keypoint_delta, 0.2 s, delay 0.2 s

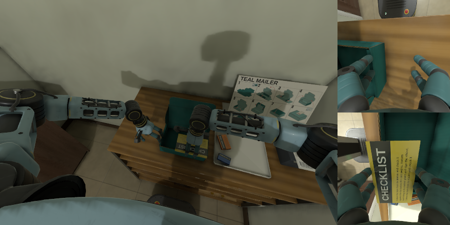R 112 575 249, 1 100 -1, 24 0 97, 85, tips 19 -51 132, 19 50 132, -19 50 132, -19 -51 131. L -87 620 309, 27 96 -6, -93 28 23, 82, tips 19 48 131, 19 -50 131, -19 -50 131, -19 48 131. Base. Camera 1545, 0 79 61, 100 0 0

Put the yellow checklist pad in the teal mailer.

R473534559502501515495500487t500510501i500483501m500483501r500517501 L502503500509496496481507504t500500500i500505501m500505501r500500500 B500500500
